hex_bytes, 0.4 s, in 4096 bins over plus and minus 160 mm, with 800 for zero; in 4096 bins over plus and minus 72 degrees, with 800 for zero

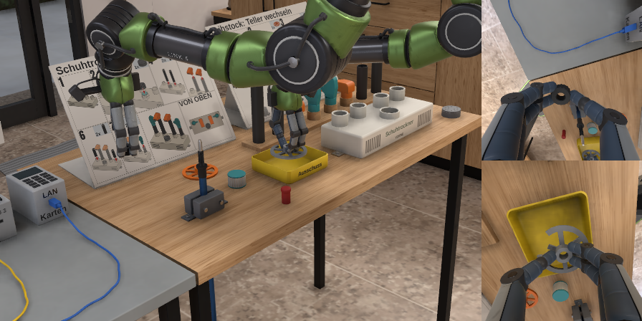R 82 615 1472, 3 100 -4, 56 -5 -82, 16, tips 0 -16 145, 12 17 146, -12 17 146. L -236 478 1165, 3 100 -8, -36 9 93, 18, tips 0 19 144, 12 -16 146, -12 -17 146. Base. Camera 685, -2 41 91, 100 5 0

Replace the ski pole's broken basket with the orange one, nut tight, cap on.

8257C19A47EA7FA7FFFDA800800800800800800800800800800800800800800800F9E800800800800800800800800800800800800
